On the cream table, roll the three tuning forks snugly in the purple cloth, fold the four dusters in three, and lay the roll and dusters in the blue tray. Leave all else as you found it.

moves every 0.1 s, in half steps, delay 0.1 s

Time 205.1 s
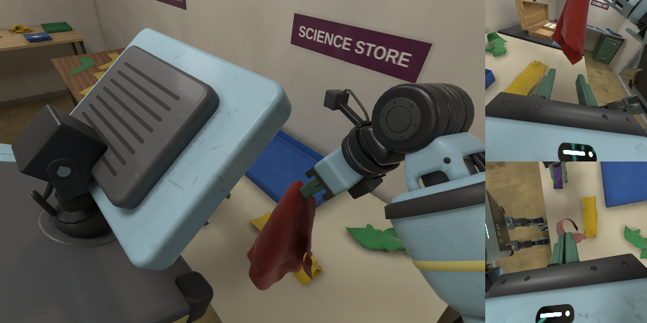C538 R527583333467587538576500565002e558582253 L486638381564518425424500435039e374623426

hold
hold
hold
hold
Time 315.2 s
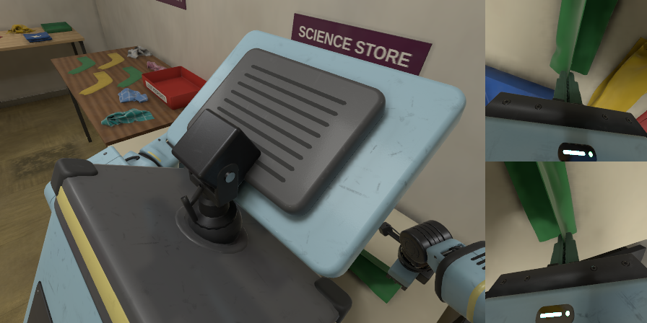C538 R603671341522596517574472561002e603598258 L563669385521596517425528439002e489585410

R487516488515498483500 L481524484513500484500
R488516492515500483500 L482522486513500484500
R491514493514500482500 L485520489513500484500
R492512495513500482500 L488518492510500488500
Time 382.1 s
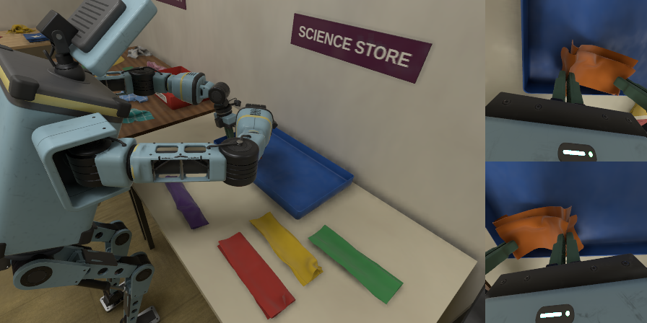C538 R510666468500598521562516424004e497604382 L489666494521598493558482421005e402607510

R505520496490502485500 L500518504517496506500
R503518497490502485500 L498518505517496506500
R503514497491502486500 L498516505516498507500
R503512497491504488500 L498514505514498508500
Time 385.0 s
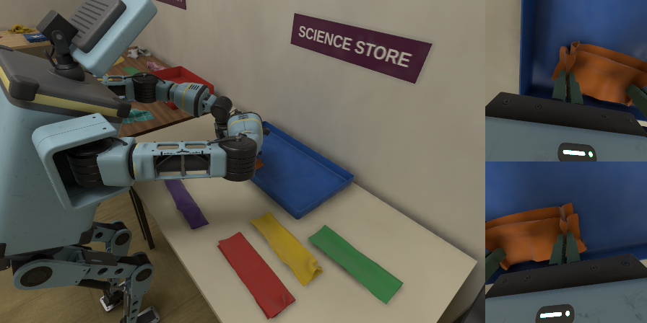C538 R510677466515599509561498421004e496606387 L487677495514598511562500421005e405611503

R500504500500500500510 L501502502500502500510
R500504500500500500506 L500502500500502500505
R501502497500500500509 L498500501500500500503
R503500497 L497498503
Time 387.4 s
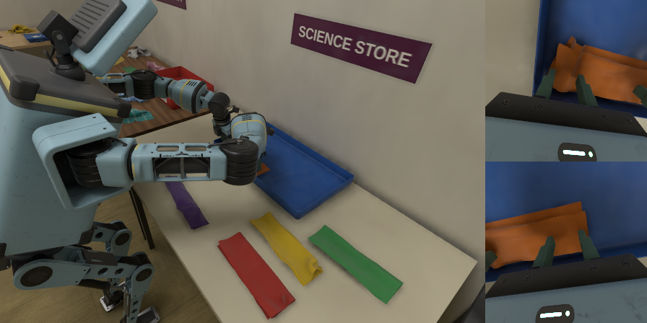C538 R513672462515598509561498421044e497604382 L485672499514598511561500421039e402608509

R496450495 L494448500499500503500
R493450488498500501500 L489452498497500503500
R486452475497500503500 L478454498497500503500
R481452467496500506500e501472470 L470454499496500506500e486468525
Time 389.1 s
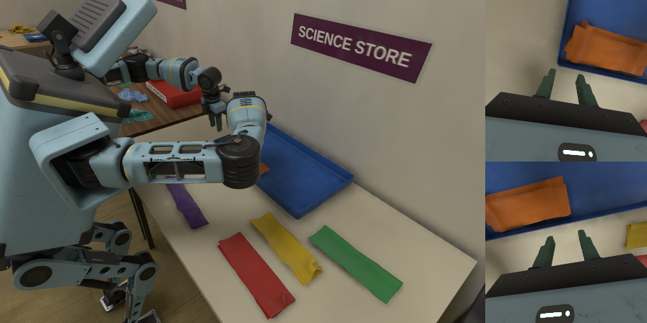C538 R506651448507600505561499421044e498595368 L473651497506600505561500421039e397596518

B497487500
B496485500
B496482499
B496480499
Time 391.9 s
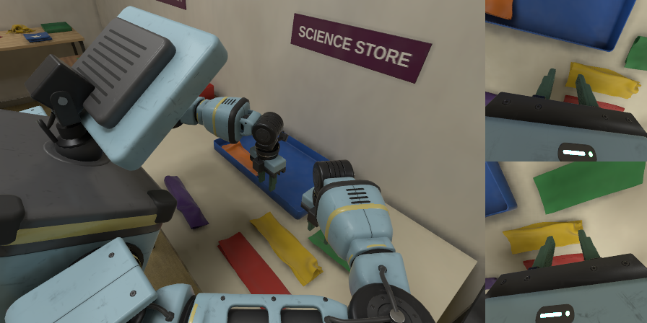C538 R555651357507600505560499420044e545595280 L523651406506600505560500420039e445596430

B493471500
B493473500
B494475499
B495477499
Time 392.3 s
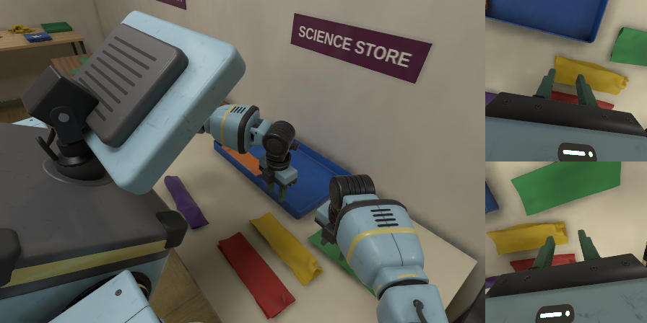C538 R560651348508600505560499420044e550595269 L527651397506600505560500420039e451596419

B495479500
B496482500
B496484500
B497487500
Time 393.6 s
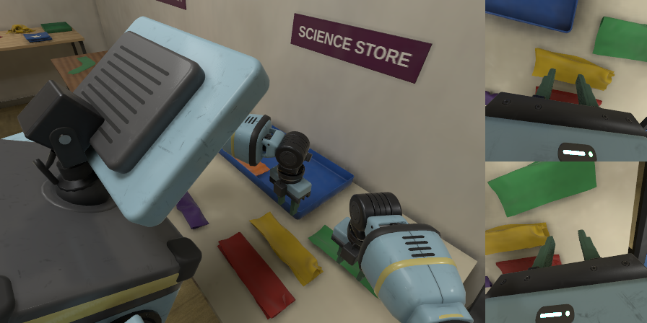C538 R565651337507600505560499420044e556595258 L533651387506600505560500420039e457596409

L482500509500508500500
L466500517501516502506
L455500522499522503500
L448502522499526503503
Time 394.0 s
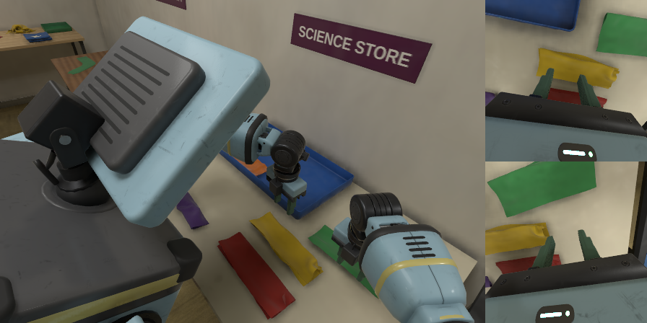C538 R565651337507600505560499420044e556595258 L528651389506600505554501416045e452596415

L444502526499528503500
L440500527499530503504
L436500529499532503500e448492543
L434502530500534504503e442496544
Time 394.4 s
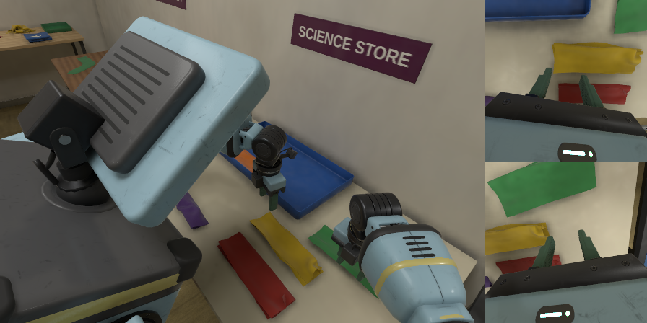C538 R565651337507600505560499420044e556595258 L516651395506600503534501406052e441597425

L432500530500536504500e444498539
L430504529500536504503
L432500528499536503500
L430504529500538504503
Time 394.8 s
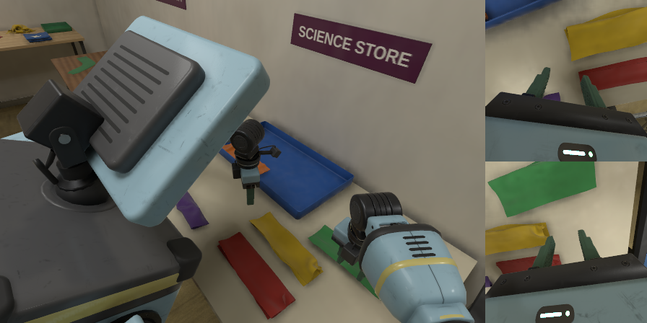C538 R565651337508600505560499420044e556595258 L501651401504600502508501400058e427597434

L430500529500538504500
L430502529499536503504
L432504528499536503500
L435504525501536504503e438494517
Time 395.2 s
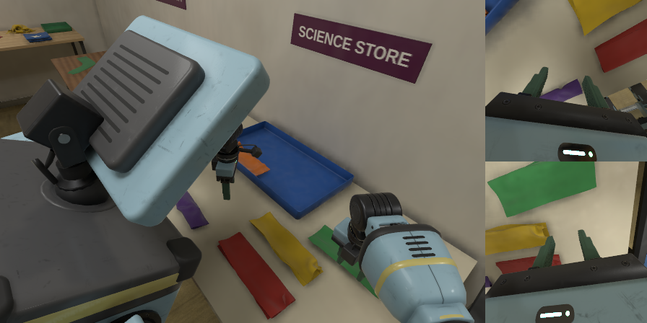C538 R565651337507600505560499420044e556595258 L486652408503600500480501402065e413598439

L438502524501534504500
L440502523499534503503
L443506520499532503500
L444508517501532502503
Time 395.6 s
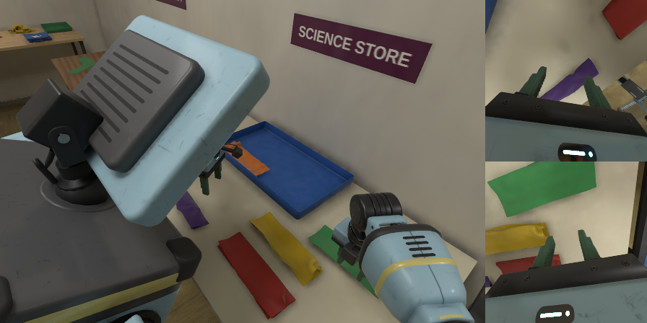C538 R565651337507600505560499420044e556595258 L473653412501600500455500411071e400598442

L444514517501534502500
L444522517501534502503
L444530515500534500500
L446532514500534500504
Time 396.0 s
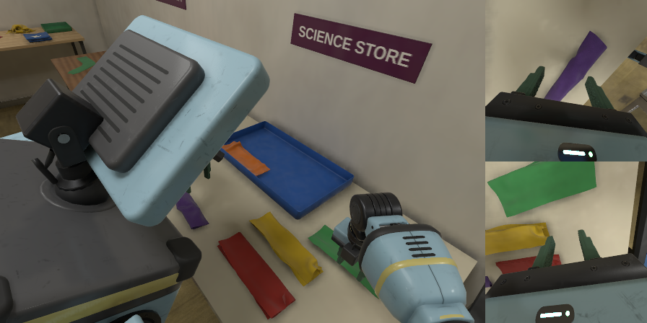C538 R565651337507600505560499420044e556595258 L461656416500600500434500425077e387600442

L449534513500530500500
L455532511500528500500
L465528509500522500500
L474522506500516500500
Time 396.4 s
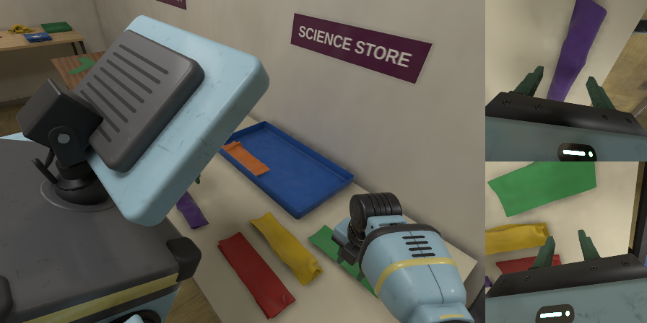C538 R565651337507600505560499420044e556595258 L450663419500600500419500441081e376603441

L486512503500510500500
L494504502500504500503
L500500500
hold
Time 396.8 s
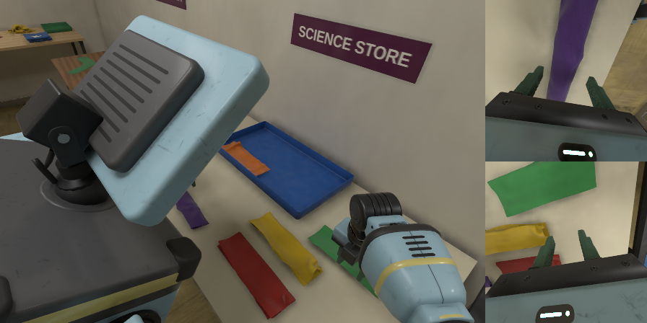C538 R565651337507600505560499420044e556595258 L448666420500600500416500446084e374604441

hold
hold
L500510500
L499522503500500500497
L497532503
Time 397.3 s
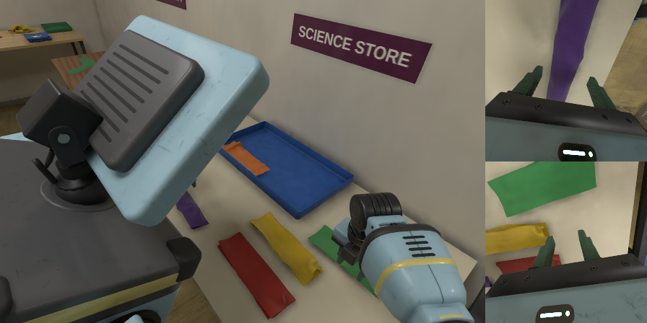C538 R565651337507600505560499420044e556595258 L448668420500600500416500446084e374604441

L497536503498498501496
L499538503e504508500
L499536503500500500500e504506500
L499530503
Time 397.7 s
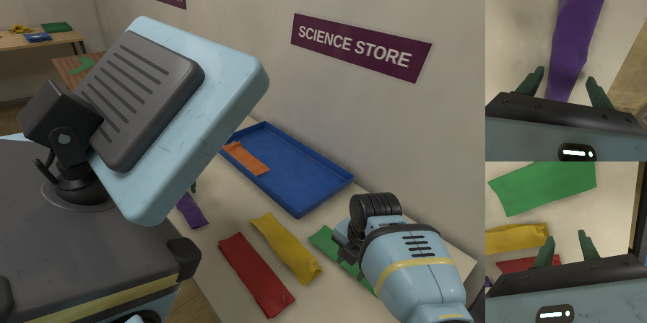C538 R565651337507600505560499420044e556595258 L447676420500600500416500446080e374607441

L498524501
L498514501
hold
hold
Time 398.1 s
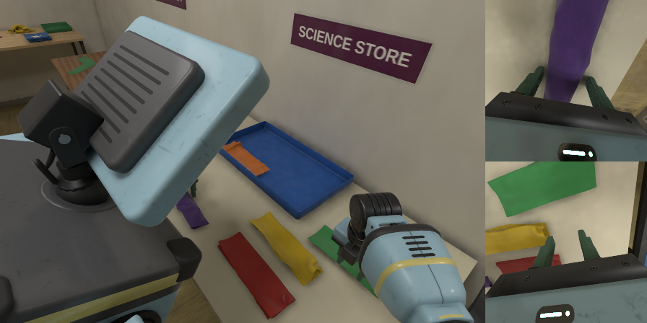C538 R565651337508600505560499420044e556595258 L447679420500600500416500446080e374608441

hold
L500500500500500500496
hold
L500500500500500500496
hold
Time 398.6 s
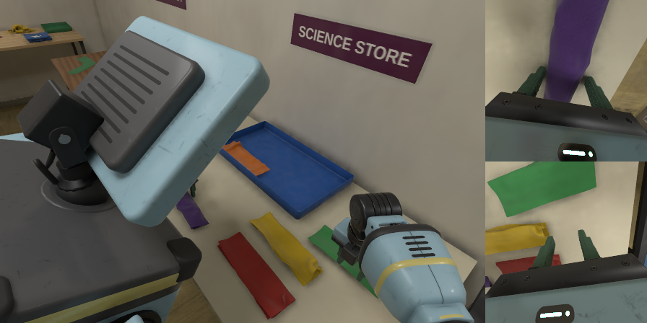C538 R565651337507600505560499420044e556595258 L447679420500600500416500446071e374608441

hold
hold
L500500500500500500496
hold
L500500500500500500496
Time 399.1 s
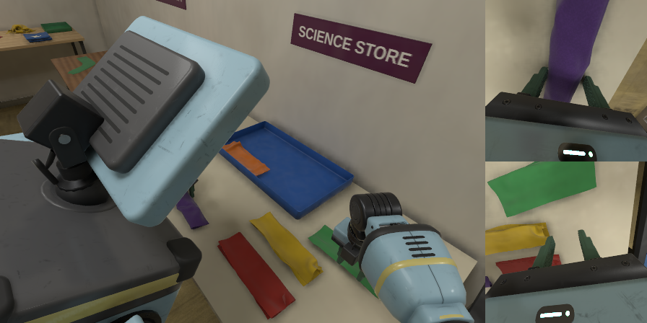C538 R565651337507600505560499420044e556595258 L447679420500600500416500446067e374608441

hold
hold
hold
L500500500500500500496
hold
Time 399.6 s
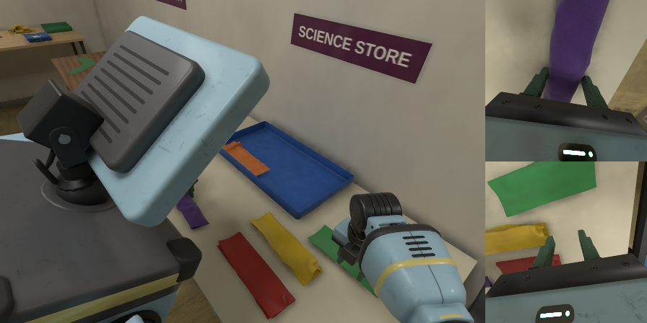C538 R565651337507600505560499420044e556595258 L447679420500600500416500446059e374608441

L500500500500500500496
hold
L500500500500500500497
hold
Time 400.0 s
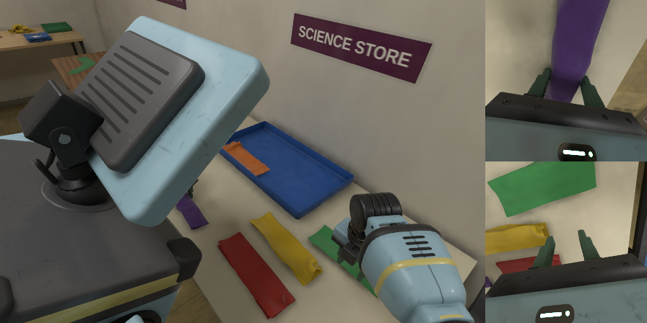C538 R565651337507600505560499420044e556595258 L447679420500600500416500446053e374608441

hold
hold
L500500500500500500496
hold
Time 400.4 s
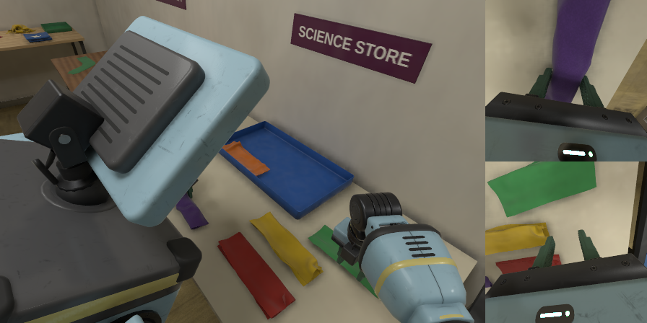C538 R565651337507600505560499420044e556595258 L447679420500600500416500446049e374608441

L500500500500500500496
hold
L500500500500500500496
hold
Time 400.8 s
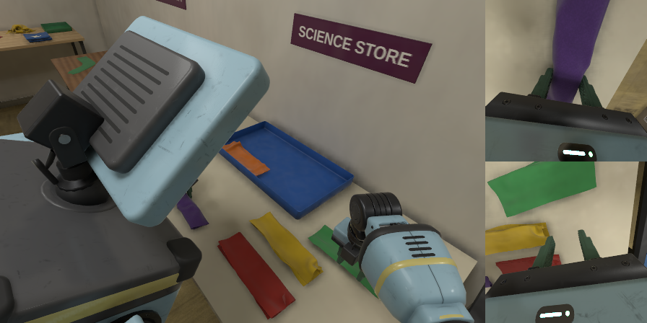C538 R565651337507600505560499420044e556595258 L447679421500600500416500446048e374608441

hold
hold
hold
hold
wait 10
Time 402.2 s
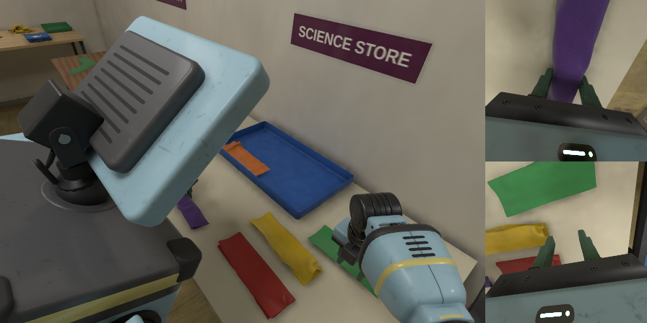C538 R565651337507600505560499420044e556595258 L447679421500600500416500446048e374608441

hold
hold
hold
hold
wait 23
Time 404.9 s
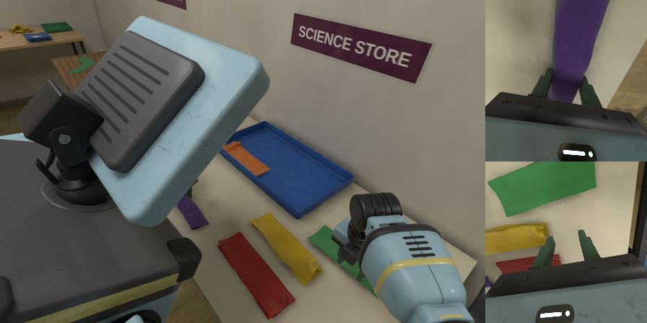C538 R565651337507600505560499420044e556595258 L447679421500600500416500446048e374608441

hold
hold
hold
hold
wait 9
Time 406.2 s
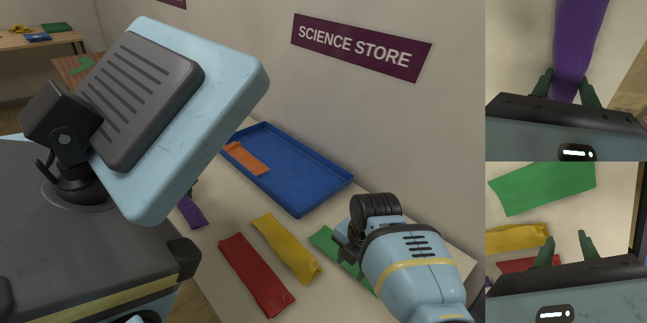C538 R565651337507600505560499420044e556595258 L447679421500600500416500446048e374608441

hold
hold
L500502500
hold
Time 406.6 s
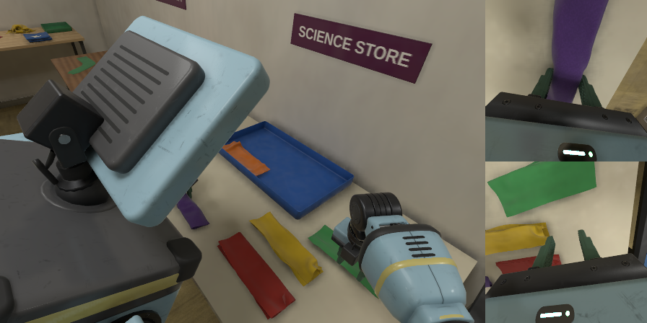C538 R565651337507600505560499420044e556595258 L447679420500600500416500446048e374608441

hold
hold
hold
hold
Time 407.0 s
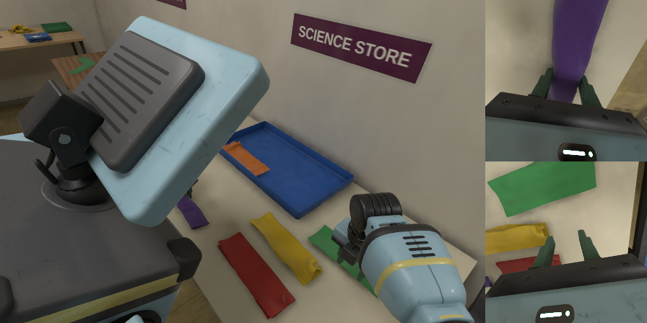C538 R565651337507600505560499420044e556595258 L447679420500600500416500446048e374608441

hold
hold
hold
hold
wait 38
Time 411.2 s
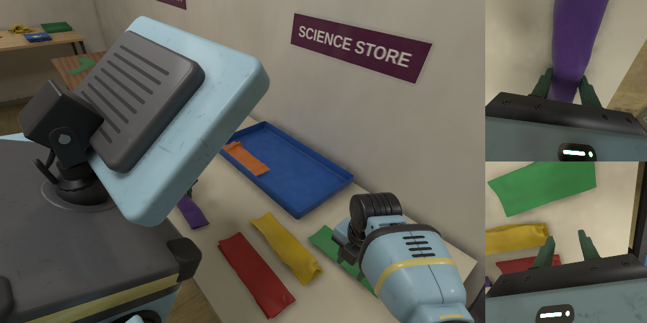C538 R565651337507600505560499420044e556595258 L447679420500600500416500446048e374608441

hold
hold
hold
hold
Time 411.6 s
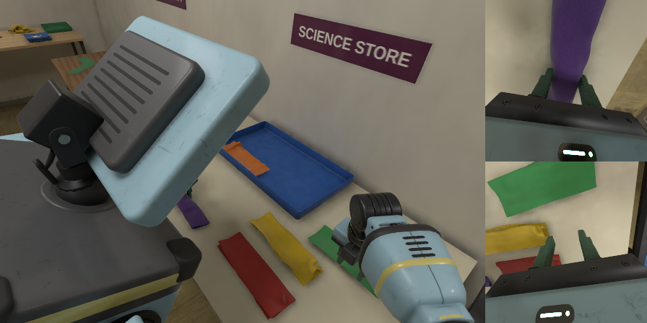C538 R565651337507600505560499420044e556595258 L447679420500600500416500446048e374608441

hold
hold
hold
hold
hold
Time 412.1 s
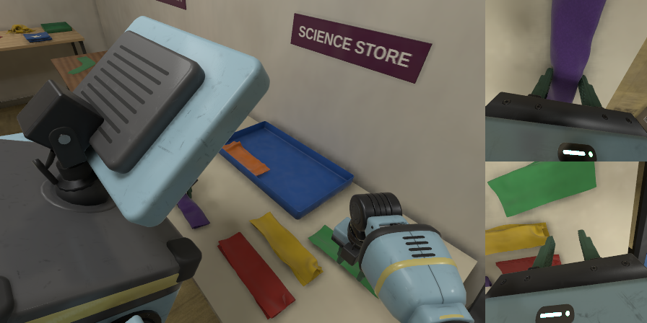C538 R565651337507600505560499420044e556595258 L447679420500600500416500446048e374608441

hold
hold
hold
hold
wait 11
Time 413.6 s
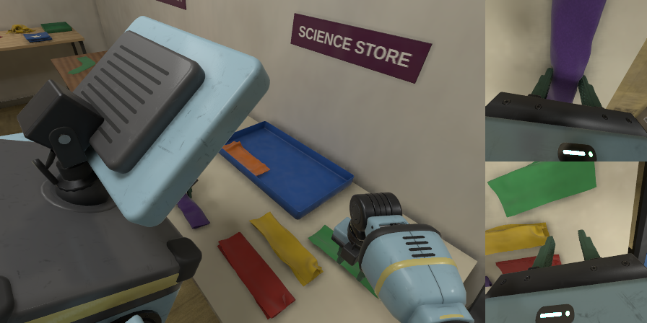C538 R565651337507600505560499420044e556595258 L447679420500600500416500446048e374608441

hold
hold
hold
hold
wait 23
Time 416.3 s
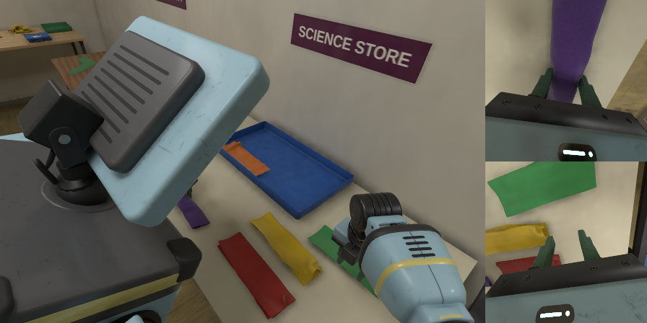C538 R565651337507600505560499420044e556595258 L447679420500600500416500446048e374608441

hold
hold
hold
hold
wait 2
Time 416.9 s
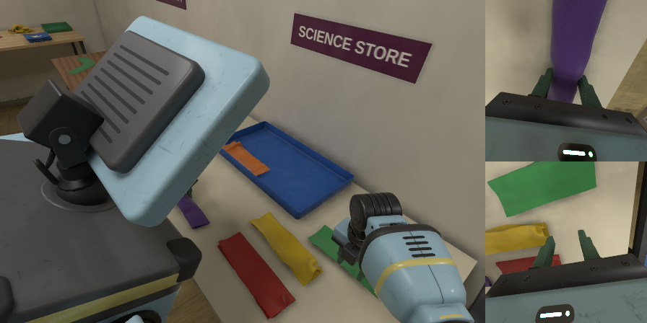C538 R565651337507600505560499420044e556595258 L447679420500600500416500446048e374608441

hold
hold
hold
hold
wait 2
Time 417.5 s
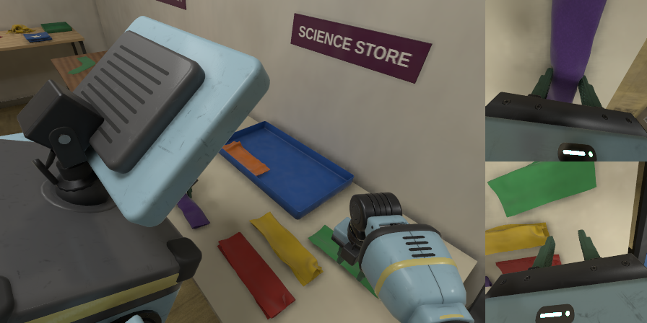C538 R565651337507600505560499420044e556595258 L447679420500600500416500446048e374608441

hold
hold
hold
hold
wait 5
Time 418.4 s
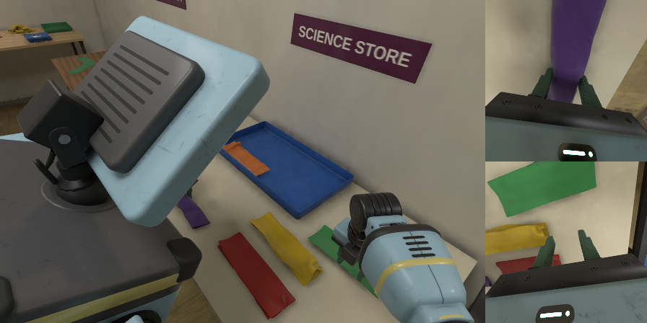C538 R565651337507600505560499420044e556595258 L447679420500600500416500446048e374608441

hold
hold
hold
hold
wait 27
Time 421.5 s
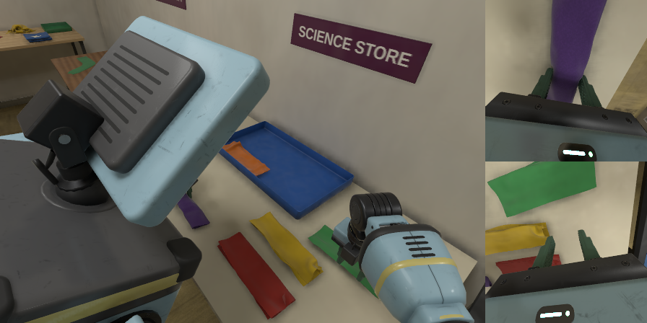C538 R565651337507600505560499420044e556595258 L447679420500600500416500446048e374608441

hold
hold
hold
hold
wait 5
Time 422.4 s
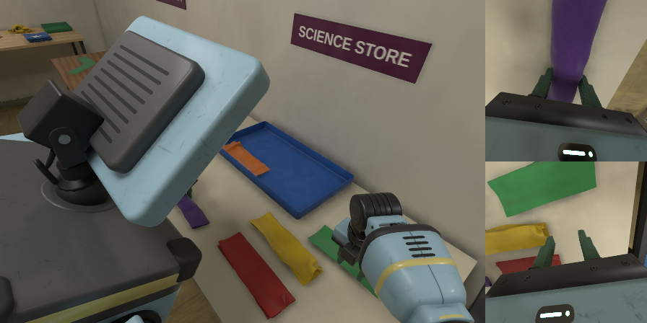C538 R565651337507600505560499420044e556595258 L447679420500600500416500446048e374608441

hold
hold
hold
hold
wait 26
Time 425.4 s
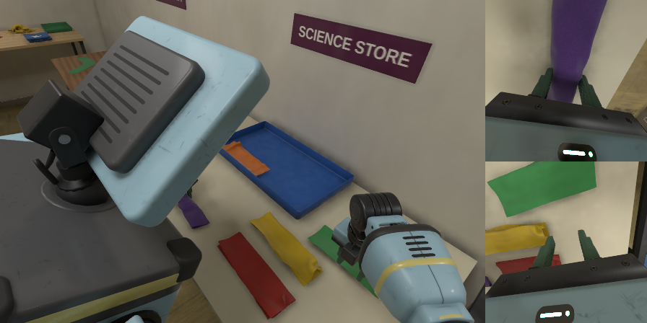C538 R565651337507600505560499420044e556595258 L447679420500600500416500446048e374608441

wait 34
L500496500
L500490500
L500484500
L500480500
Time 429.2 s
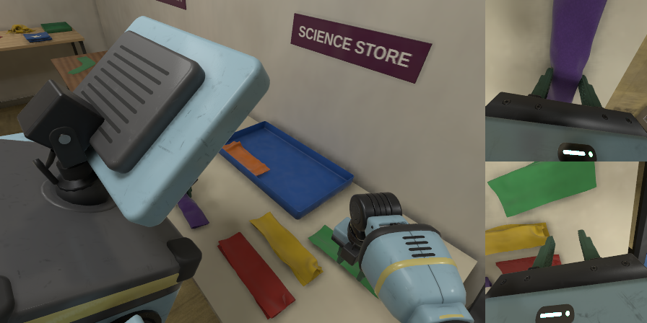C538 R565651337507600505560499420044e556595258 L447677420500600500416500446047e374607441

L501478502
L500476500500500500506
L500478500
L502480499
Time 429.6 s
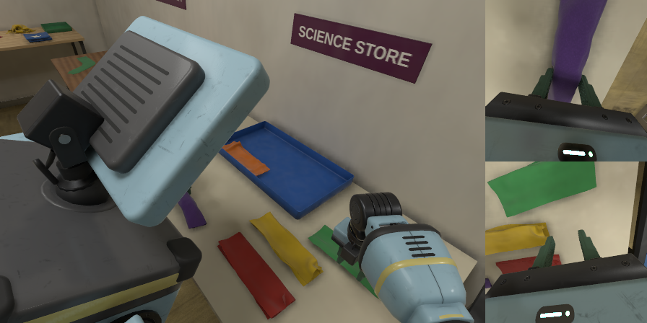C538 R565651337507600505560499420044e556595258 L447673420500600500416500446047e373606441

L502484499
L500488500
L500492500
L500494500
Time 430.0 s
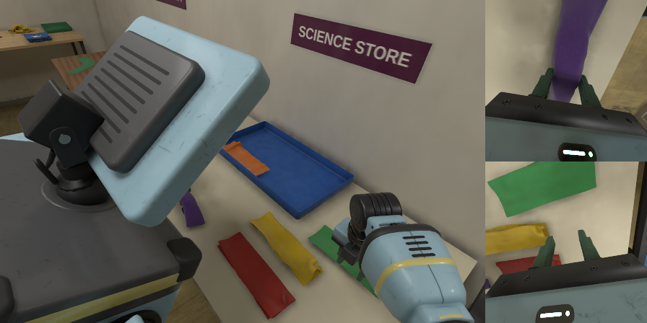C538 R565651337507600505560499420044e556595258 L447670421500600500416500446047e373605441

hold
hold
hold
hold
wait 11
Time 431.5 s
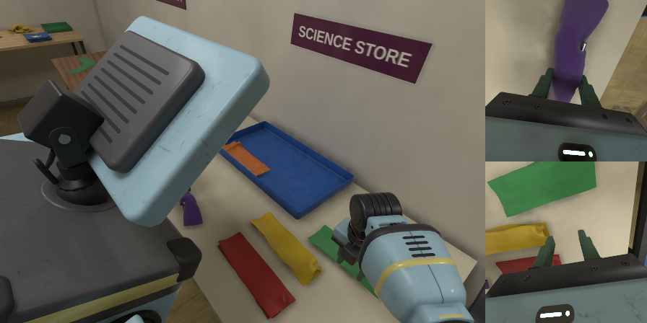C538 R565651337507600505560499420044e556595258 L447670421500600500416500446047e373605441

hold
hold
hold
hold
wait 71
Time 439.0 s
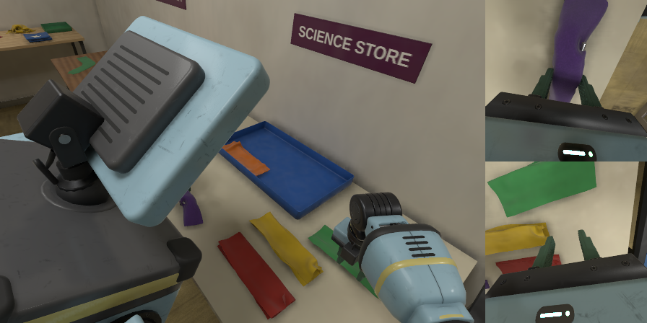C538 R565651337507600505560499420044e556595258 L447670421500600500416500446047e373605441

hold
hold
hold
hold
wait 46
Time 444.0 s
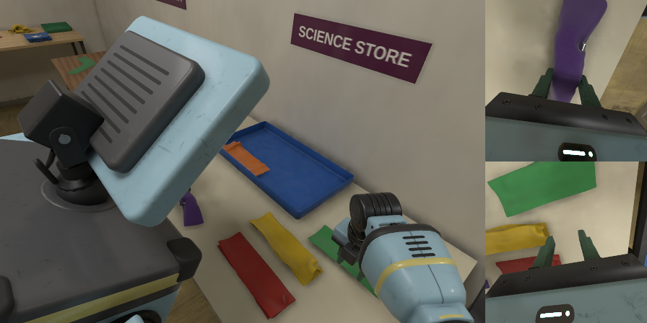C538 R565651337507600505560499420044e556595258 L447670421500600500416500446047e373605441

hold
hold
hold
hold
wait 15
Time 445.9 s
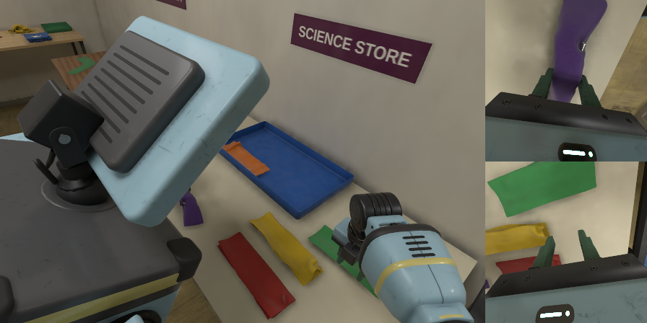C538 R565651337507600505560499420044e556595258 L447670421500600500416500446047e373605441

hold
hold
hold
hold
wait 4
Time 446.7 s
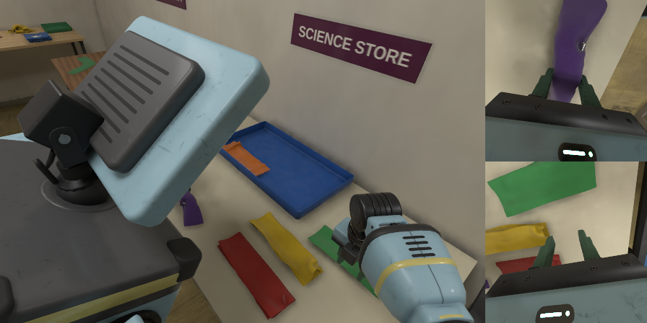C538 R565651337507600505560499420044e556595258 L447670421500600500416500446047e373605441

hold
hold
L500498500500500500506
L500502500500500500506
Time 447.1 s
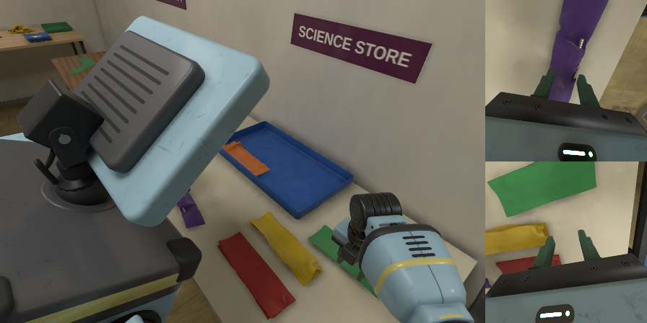C538 R565651337507600505560499420044e556595258 L447670421500600500416500446042e373605441

L500502500500500500506
L500502500500500500506
L500500500500500500506
L500500500500500500506
